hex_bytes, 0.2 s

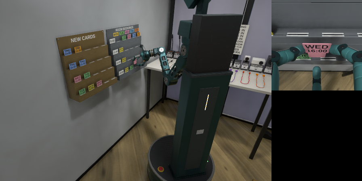R 4 456 1452, -69 57 45, 71 41 57, 54, tips 0 -36 152, 32 18 152, -28 16 152. Base. Camera 1367, 0 46 89, 100 1 0

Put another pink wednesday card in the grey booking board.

84390F887800800800BD1800800800800800800800800800800800800
